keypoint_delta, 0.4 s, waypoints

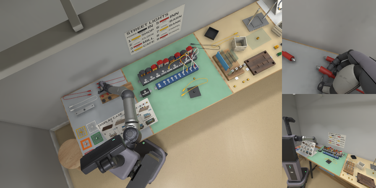R -524 1688 541, -57 81 -16, -27 -1 96, 4, tips 15 27 91, 15 51 92, 6 37 62, -8 33 55. Base. Camera 1687, -9 96 27, 100 9 0

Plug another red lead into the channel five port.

R500503500498499503500499494t500506497i501491497m500500499r500501500 B500500500
